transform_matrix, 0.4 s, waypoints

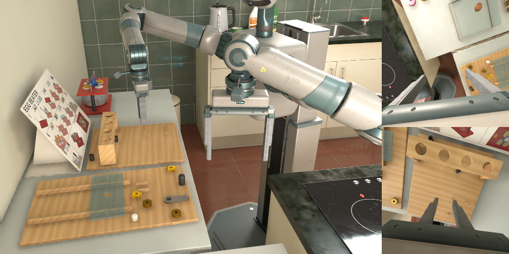R 505 -118 118, 0 -1 -100, -13 -99 1, 46. L 413 475 263, 0 0 -100, 91 -42 0, 128. Base. Camera 807 1164 743, -33 -83 -46, -93 37 -1
right matrix: 0.991 -0.131 -0.004 0.505 -0.131 -0.991 -0.009 -0.118 -0.003 0.010 -1.000 0.118; gripper: 0.046
left matrix: 0.419 0.908 -0.001 0.413 0.908 -0.419 0.000 0.475 0.000 -0.001 -1.000 0.263; gripper: 0.128
base: 0.000 0.000 0.000

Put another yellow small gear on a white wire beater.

right matrix: 0.942 -0.335 -0.002 0.476 -0.335 -0.942 -0.001 0.038 -0.001 0.001 -1.000 0.078
left matrix: 0.419 0.908 -0.001 0.413 0.908 -0.419 -0.001 0.475 -0.001 0.000 -1.000 0.263
